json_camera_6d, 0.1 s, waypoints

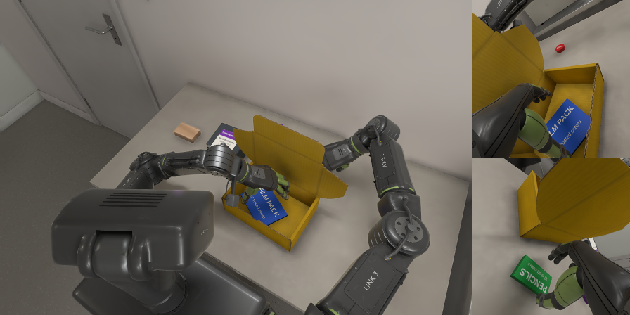R 283 47 947, 2 39 92, -97 24 -9, 67, tips 15 6 125, 24 88 125, 6 88 125, -10 40 66, -21 39 60. L 85 119 888, 11 59 80, -99 15 2, 96, tips 15 15 122, 21 -108 123, 4 -108 124, -13 -109 120, -28 -105 102. Base. Camera 874, -9 -59 -80
{"right": {"position": [0.283, 0.047, 0.947], "rotation": [0.256, 0.887, -0.385, -0.967, 0.241, -0.087], "gripper": 0.067, "thumb": [0.015, 0.006, 0.125], "index": [0.024, 0.088, 0.125], "middle": [0.006, 0.088, 0.125], "ring": [-0.010, 0.040, 0.066], "little": [-0.021, 0.039, 0.060]}, "left": {"position": [0.085, 0.119, 0.888], "rotation": [0.111, 0.794, -0.598, -0.988, 0.153, 0.019], "gripper": 0.096, "thumb": [0.015, 0.015, 0.122], "index": [0.021, -0.108, 0.123], "middle": [0.004, -0.108, 0.124], "ring": [-0.013, -0.109, 0.120], "little": [-0.028, -0.105, 0.102]}, "base": [0.000, 0.000, 0.000]}

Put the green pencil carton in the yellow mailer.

{"right": {"position": [0.283, 0.047, 0.946], "rotation": [0.256, 0.887, -0.385, -0.967, 0.241, -0.087], "gripper": 0.067, "thumb": [0.015, 0.005, 0.125], "index": [0.024, 0.088, 0.125], "middle": [0.006, 0.088, 0.125], "ring": [-0.010, 0.040, 0.065], "little": [-0.021, 0.039, 0.060]}, "left": {"position": [0.085, 0.123, 0.892], "rotation": [0.256, 0.767, -0.589, -0.961, 0.269, -0.067], "gripper": 0.096, "thumb": [0.015, 0.015, 0.122], "index": [0.021, -0.108, 0.123], "middle": [0.004, -0.109, 0.124], "ring": [-0.013, -0.109, 0.120], "little": [-0.029, -0.108, 0.100]}, "base": [-0.001, -0.001, 0.000]}
